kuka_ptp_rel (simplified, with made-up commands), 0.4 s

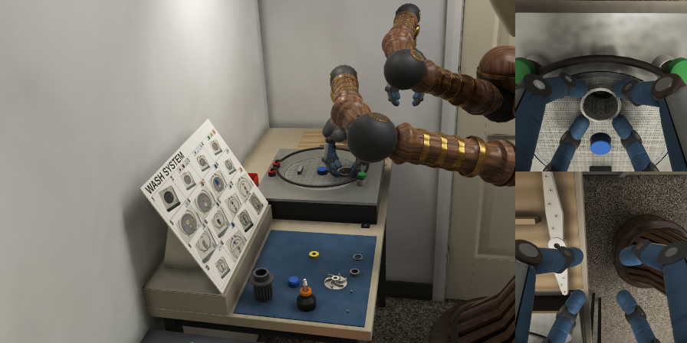R joints -44 113 56 135 50 95 -49, 361 -392 1047, 0 0 -100, -63 78 0, 68, tips 0 -43 179, 44 1 178, 0 44 179, -44 0 179. L joints 23 108 -84 107 109 -91 35, 564 -38 948, 0 1 -100, -64 77 0, 52, tips 0 35 179, 36 0 179, 0 -37 179, -36 0 179. Torso joints 96. Camera 507 1494 1679, 19 -88 -43, -98 -17 -10

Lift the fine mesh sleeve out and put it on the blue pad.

R: GRIP(68.2)
L: GRIP(33.4)
L: SET_thumb({thumb_x 0.0, thumb_y -10.4, thumb_z -5.0})
L: SET_index({index_x -15.5, index_y -0.2, index_z -7.2})
L: SET_middle({middle_x 0.0, middle_y 16.0, middle_z -7.1})
L: SET_ring({ring_x 15.8, ring_y 0.8, ring_z -7.9})
